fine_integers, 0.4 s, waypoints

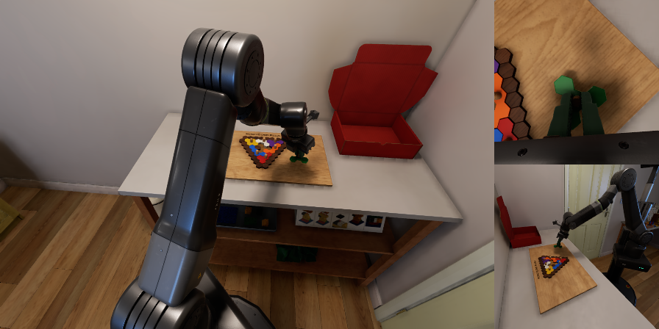R 229 -626 86, 2 -37 -93, -100 -5 0, 11. Camera -109 -57 656, 53 -47 -71, -66 -75 0
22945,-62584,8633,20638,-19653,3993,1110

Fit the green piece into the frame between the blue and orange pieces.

36599,-60424,8765,24914,-14916,4875,0
